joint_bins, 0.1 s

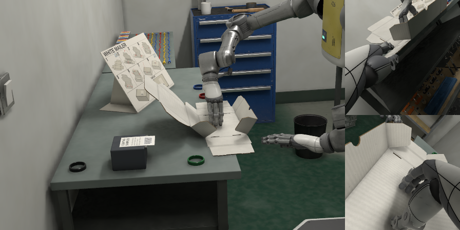R joints 58 44 -75 109 79 -46 -21, 543 -27 899, 1 0 -100, -2 100 0, 59, tips 13 14 134, 25 89 135, 6 89 135, -11 90 131. L joints -13 77 -47 137 127 25 -82, 323 270 844, 39 -26 -88, -74 48 -47, 39, tips 30 -105 101, 29 -155 105, 5 -166 110, -19 -157 105. Torso joints 815. Base. Camera 686 1708 1580, 2 -94 -35, -100 1 -6

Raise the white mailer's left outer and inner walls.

128 128 128 128 128 128 128 152 128 128 128 128 128 128 128 128 128 128 128 128 128 128 128 128 128 128 128 97 128 128 128 128 128 128 128 128 128 128 128 128 128 128 128 128
